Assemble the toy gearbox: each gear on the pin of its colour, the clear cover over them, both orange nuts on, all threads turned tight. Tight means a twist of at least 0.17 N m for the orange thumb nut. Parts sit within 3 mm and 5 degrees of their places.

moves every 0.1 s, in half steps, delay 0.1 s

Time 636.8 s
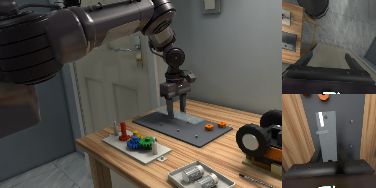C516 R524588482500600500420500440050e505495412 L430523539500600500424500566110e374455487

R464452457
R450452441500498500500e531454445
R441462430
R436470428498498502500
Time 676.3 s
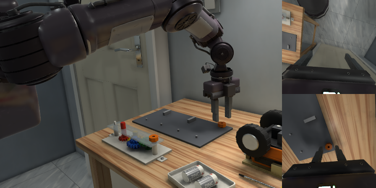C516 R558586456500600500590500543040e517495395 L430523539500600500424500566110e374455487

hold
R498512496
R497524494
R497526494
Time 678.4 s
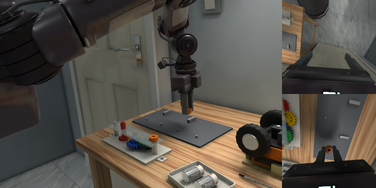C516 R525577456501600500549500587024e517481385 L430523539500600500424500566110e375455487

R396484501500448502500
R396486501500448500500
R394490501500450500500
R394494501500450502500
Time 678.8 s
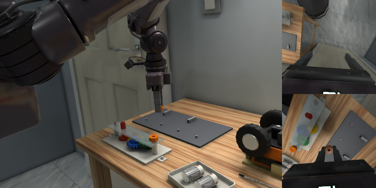C516 R502573456501600500511500599024e514477388 L430523539500600500424500566110e375455487

R396498501500450502500
R398502500500450500500
R407512499500454500500
R426520500500460502500e474498539
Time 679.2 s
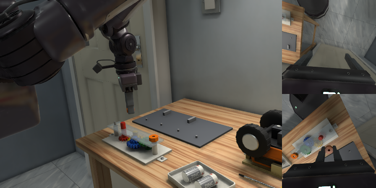C516 R479574457501600500473500596024e509475396 L430523539500600500424500566110e375455487

R454522499500472502500
R480520498500484500500
R494512497
hold
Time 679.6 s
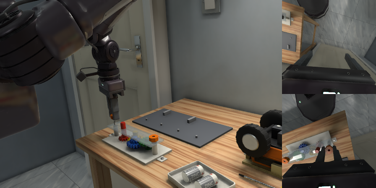C516 R470578457500600500456501590024e506476401 L430523539500600500424500566110e375455487

hold
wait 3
R502500498
hold
R502500496
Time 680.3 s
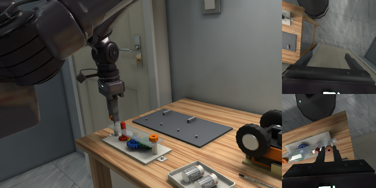C516 R470579457500600500456500590024e506476401 L430523539500600500424500566110e375455487

hold
hold
hold
R500500498500494500500
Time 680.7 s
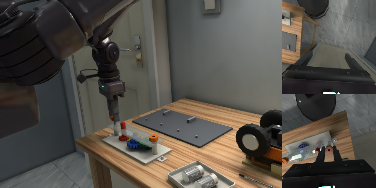C516 R470579457500600500456500590024e507476401 L430523539500600500424500566110e375455487

R498504498500482500500
R498506498500482500500
R500506498500490500500
R500506498
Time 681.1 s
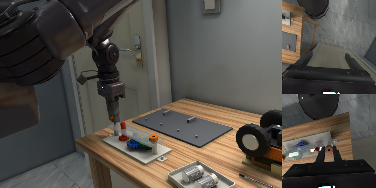C516 R470580457500600499447501585024e506476401 L430523539500600500424500566110e375455487

R500506498
R500504498
hold
hold
R500500498500550500500
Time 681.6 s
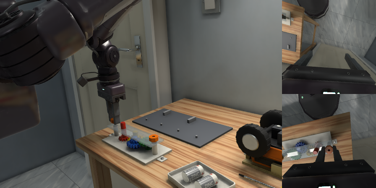C516 R470581457500600500447500585024e506476402 L430523539500600500424500566110e375455487

R500500498502598500500
R500500498502612500500
R500500498500614500500
R500500498500616500500
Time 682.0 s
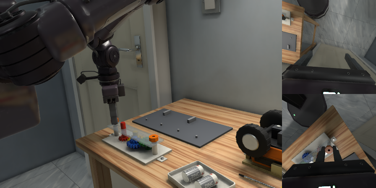C516 R470581457500600500512500599024e509483401 L430523539500600500424500566110e375455487

R500500498502616500500
R500500498502614500500e502506500
R500500498500614500500e496494502
R500500498500614500500e498500502
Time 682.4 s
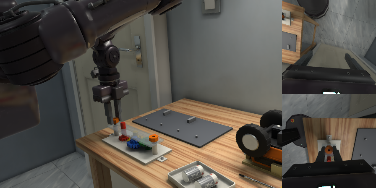C516 R470581457500600500584500554024e510485401 L430523539500600500424500566110e375455487

R502500498500616500500e498500502
R502500498500614500500
R500500496500614498500e500502502
R500500496500616498500
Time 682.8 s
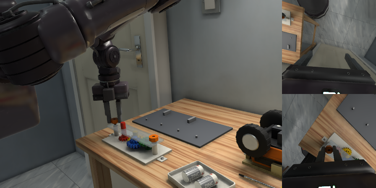C516 R470581457499600500595501470024e511485401 L430523539500600500424500566110e375455487

R500500496500614500500e496496502
R500500496500614500500
R500500496500614500500e500504502
R500500496500614500500e496498504
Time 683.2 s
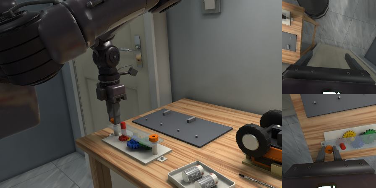C516 R470581457500600500538500408024e511486401 L430523539500600500424500566110e375455487

R500500496500614500500
R500500496500616500500e498500502
R500500496500616500500
R500500496500614500500e496500504
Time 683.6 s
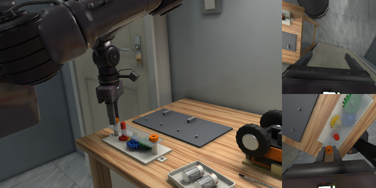C516 R470581457500600500453500411024e511486401 L430523539500600500424500566110e375455487

R500500496500614500500e494494505
R500500496500614500500e498500502
R500500496500616500500e500504502
R500500496500616500500e502510502
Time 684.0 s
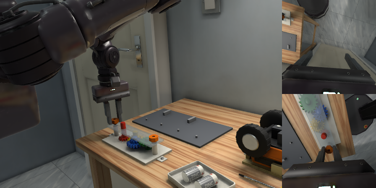C516 R470581457500600500402500479024e511485401 L430523539500600500424500566110e375455487

R500500498500606500511
R500500498500566500500
hold
R500500496500504500500
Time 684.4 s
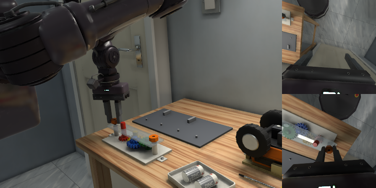C516 R470581457500600500408500540024e512488401 L430523539500600500424500566110e375455487

hold
hold
hold
R500500498
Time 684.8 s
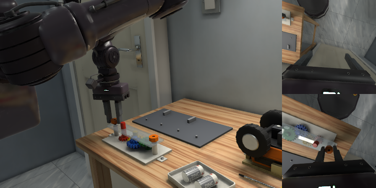C516 R470582457500600500408500540035e512488401 L430523539500600500424500566110e375455487

hold
hold
R500498498500452500500e494486503
R500496498500406500500
R500496498500392500500
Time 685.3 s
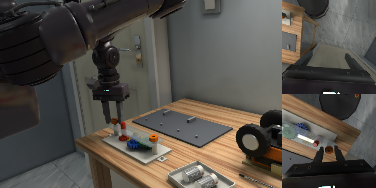C516 R470582457500600500401500516035e511486401 L430523539500600500424500566110e375455487

R500498498500390500500e490476501
R500498500500388500500
R502498498500388500500e486476503
R500500496500390500500
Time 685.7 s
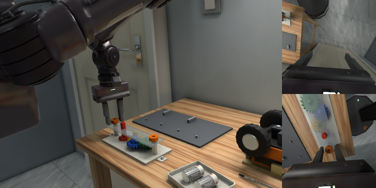C516 R470581457500600500422500437035e508480402 L430523539500600500424500566110e375455487

R500498496500390500500e484472502
R500498498500388500500
R500498498500390500500e482474504
R500500498500390500500
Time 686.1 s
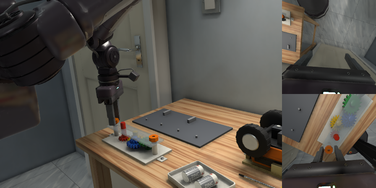C516 R470581457500600500495500400035e504474402 L430523539500600500424500566110e375455487

R500498498500390502500e480474502
R500498498500388502500
R500498498500388500500
R500500496502390500500e475474507
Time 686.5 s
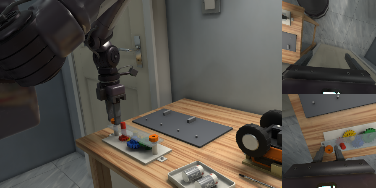C516 R470581457500600500572500430035e500469402 L430523539500600500424500566110e375455487

R500498496502390500500
R502498498500390500500e484488504
R502500498500390500500
R500498498500388500500e500502502
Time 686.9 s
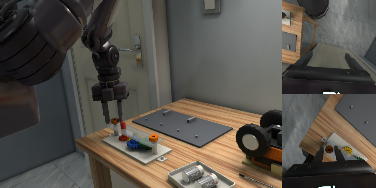C516 R470581457500600500600500507035e495464403 L430523539500600500424500566110e375455487

R500498496500388500500e504506504
R500500496500390500500e502504504
R500500498500390500500e500504502
R500498498500390500500e496500502
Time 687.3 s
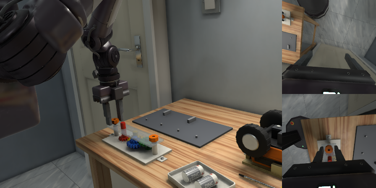C516 R470581457500600500560500580035e496464403 L430523539500600500424500566110e375455487

R500498498500390500500e500502502
R500498498500390500500
R500500498500396500485
R500498496500436500500
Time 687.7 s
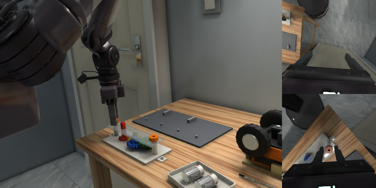C516 R470581457500600500482500598035e494462403 L430523539500600500424500566110e375455487

R500498496500478500500
hold
hold
hold
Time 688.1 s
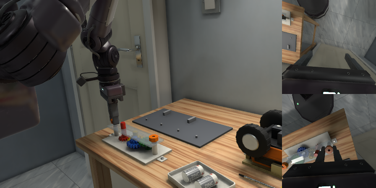C516 R470581457500600500463500593025e493462403 L430523539500600500424500566110e375455487

hold
R502500498500500500494
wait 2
R502500498500550500500
R502500498500598500500
R502500498500614500500
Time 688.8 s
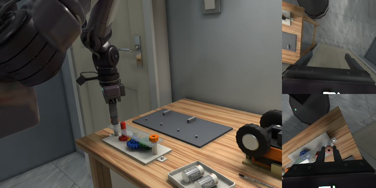C516 R470581457500600500499500600024e496464403 L430523539500600500424500566110e375455487

R502500498500616500500
R502500498500616500500
R502500496500616500500
R502500496500616500500e520528500
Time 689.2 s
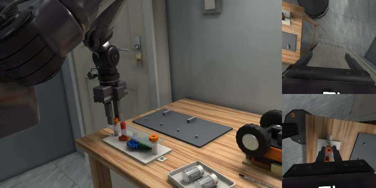C516 R470581457500600500576500565024e503471402 L430523539500600500424500566110e375455487

R502500496500616500500
R502500496500616500500
R500500496500616500500
R500500496500616500500e514528501
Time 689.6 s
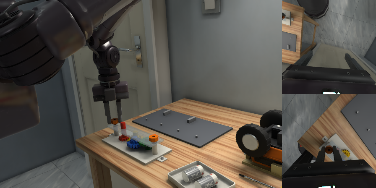C516 R470581457500600500598500482024e507478402 L430523539500600500424500566110e375455487

R500500496500616500500
R500500496500616500500
R500500496500616500500
R500500496500614500500e508524503
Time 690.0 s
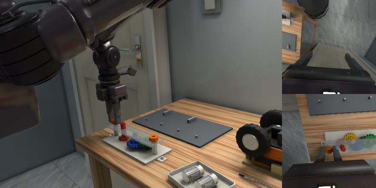C516 R470582457500600500548500412024e510484401 L430523539500600500424500566110e375455487

R500500496500614500500e504512502
R500500496500616500500e498500502
R500500496500616500500
R500500498500616500500e498504504
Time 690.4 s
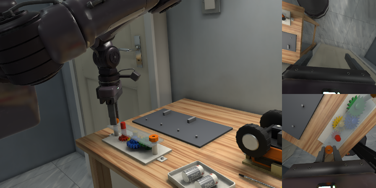C516 R470582457500600500463500407024e511486401 L430523539500600500424500566110e375455487

R500500498500616500500e496500504
R500500498500616500500e494494505
R500500498500616500500e498502504
R500500498500616500500
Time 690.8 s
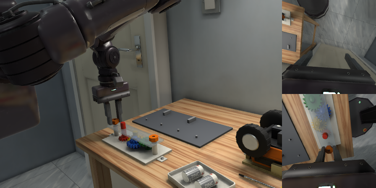C516 R470582457500600500409500459024e511485401 L430523539500600500424500566110e375455487

R500500498500608500511e500504502
R500500498500566500500
R500500498500524500500e494492503
hold
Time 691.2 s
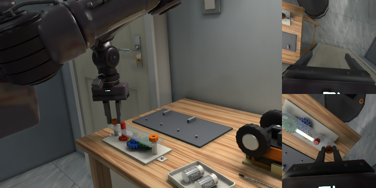C516 R470582457500600500402500521035e511486401 L430523539500600500424500566110e375455487

R500498498
hold
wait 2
R500498498500452500500
R500498498500406500500
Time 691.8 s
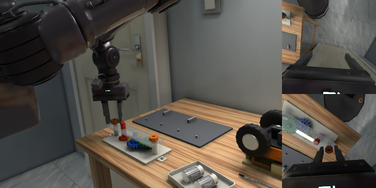C516 R470582457500600500401500516035e510484401 L430523539500600500424500566110e375455487

R500500498500390500500e488474503
R500500498500390500500
R500498496500390500500
R500498496500390500500e484474502
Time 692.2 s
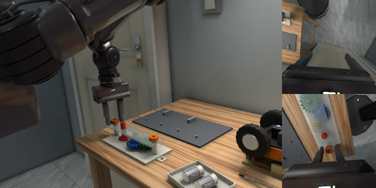C516 R470582457500600500421500438035e508479402 L430523539500600500424500566110e375455487

R500498498500388500500
R500498498500388500500e480472504
R500498498500390500500
R500498498502390500500
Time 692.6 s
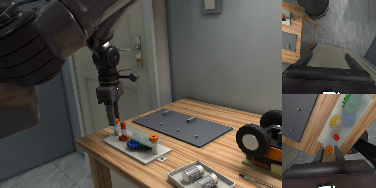C516 R470582457500600500494500400035e503473402 L430523539500600500424500566110e375455487

R500500496500390500500e478474504
R502500496500390500500
R500498498500390500500e474474505
R500498498500390500500
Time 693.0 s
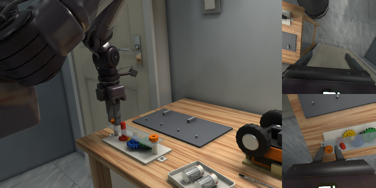C516 R470582457500600500571500429035e498467403 L430523539500600500424500566110e375455487

R500498498500388500500e488490503
R500498498500388500500
R502500498500390502500e500500502
R500500498500390502500e506508501
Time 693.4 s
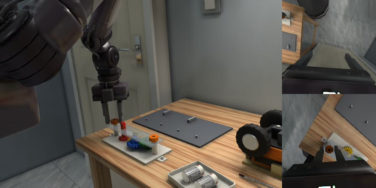C516 R470582457500600500600500507035e496464403 L430523539500600500424500566110e375455487

R500500498500390500500e500504502
R500498498500390500500e500504502
R500498496500388500500e498500502
R500498498500390500500e500502504
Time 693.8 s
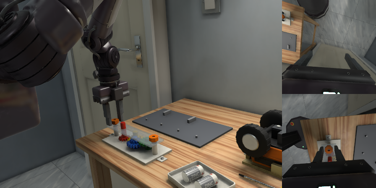C516 R470582457500600499562501579035e496465403 L430523539500600500424500566110e375455487

R500498498500390500500e500502504
R500500498500390500500e498500502
R500500498500390500500
R500498496500396500485
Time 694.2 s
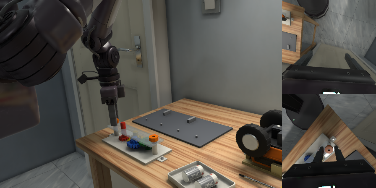C516 R470582457500600500482500598035e494463403 L430523539500600500424500566110e375455487

R500498496500436500500
R500498498500478500500
hold
R502498498
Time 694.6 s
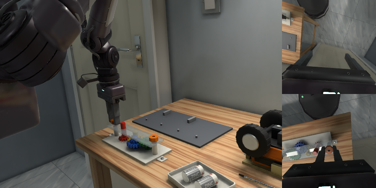C516 R470582457500600500445501584025e492462404 L430523539500600500424500566110e375455487

hold
R502498498500500500494
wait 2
R502498498500550500500
R502500498500598500500
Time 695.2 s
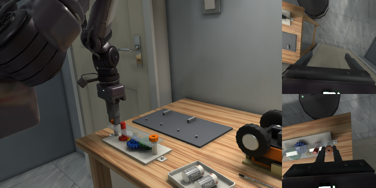C516 R470582457500600500458500591024e494463403 L430523539500600500424500566110e375455487

R502500498500612500500
R502500498500614500500
R502500498500614500500
R502500498500614500500e522526500
